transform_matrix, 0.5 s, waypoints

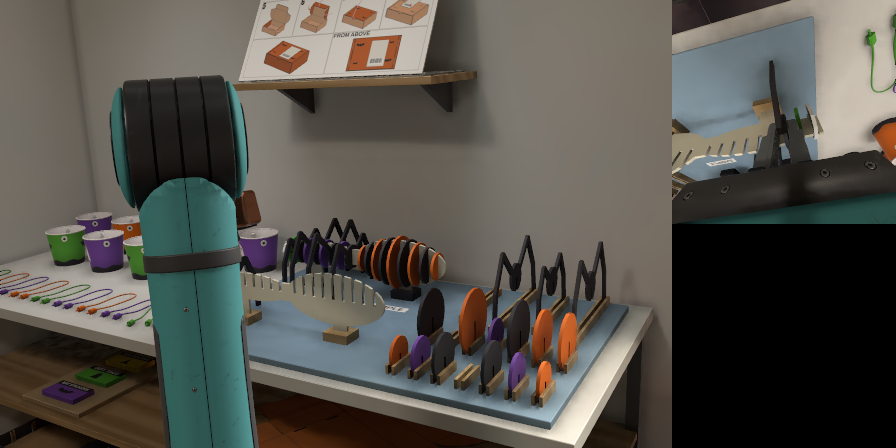R 562 463 100, 34 1 -94, -3 100 0, 14. Camera -346 -433 475, 80 56 -22, 56 -83 -6
matrix: -0.942 -0.029 0.335 0.562 -0.028 1.000 0.009 0.463 -0.336 -0.001 -0.942 0.100; gripper: 0.014

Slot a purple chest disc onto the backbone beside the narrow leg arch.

matrix: -0.942 -0.022 0.335 0.563 -0.021 1.000 0.006 0.462 -0.335 -0.002 -0.942 0.118; gripper: 0.012
